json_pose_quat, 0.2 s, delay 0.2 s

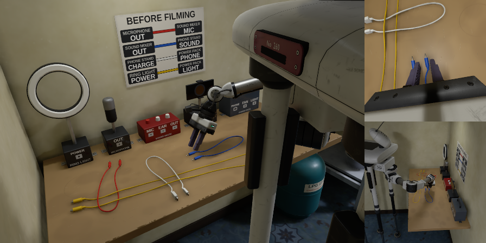R 567 260 41, -24 46 -86, 89 45 0, 25. Base. Camera -315 352 583, 90 -5 -44, -9 -99 -7
{"arm": {"position": [0.567, 0.260, 0.041], "rotation": [0.229, -0.505, -0.821, -0.138], "gripper": 0.025}, "base": [0.000, 0.000, 0.000]}

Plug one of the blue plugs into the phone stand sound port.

{"arm": {"position": [0.568, 0.267, 0.015], "rotation": [0.234, -0.505, -0.819, -0.140]}}
